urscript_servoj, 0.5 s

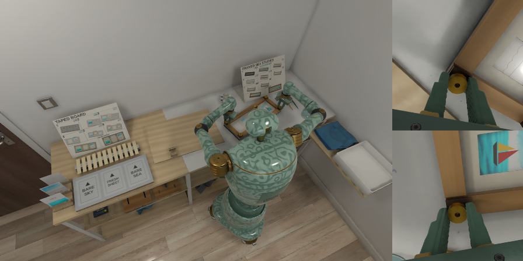R joints 68 75 -55 89 119 -114 118, 477 -509 61, -1 0 -100, 94 35 -1, 24. L joints 86 1 -75 78 114 -125 -119, 508 -46 61, 1 0 -100, -82 -57 -1, 24. Torso joints 247. Base. Camera -354 544 1382, 54 -21 -82, -37 -93 -1
servoj([1.1930, 1.3055, -0.9563, 1.5499, 2.0806, -1.9861, 2.0655]) # right
rq_move(200) # right
servoj([1.4964, 0.0143, -1.3044, 1.3552, 1.9976, -2.1872, -2.0685]) # left
rq_move(200) # left
set_torso([0.247])
set_base([0.000, 0.000, 0.0000])

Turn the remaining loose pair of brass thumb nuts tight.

servoj([1.2057, 1.3112, -0.9745, 1.5505, 2.0848, -1.9760, 2.2764]) # right
rq_move(255) # right
servoj([1.4765, 0.0061, -1.2716, 1.3526, 1.9985, -2.2401, -2.3132]) # left
rq_move(255) # left
set_base([0.000, 0.000, -0.0003])
